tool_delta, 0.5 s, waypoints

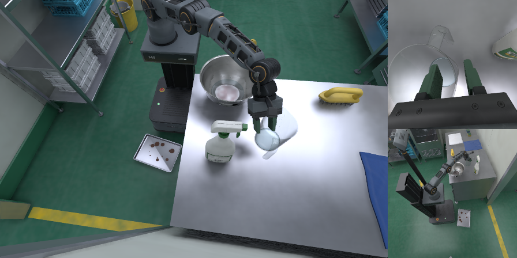R 222 564 291, 13 79 -60, -99 6 -14, 40. Camera 1551, -4 89 45, 100 4 0

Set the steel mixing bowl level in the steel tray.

R482485417493494491510
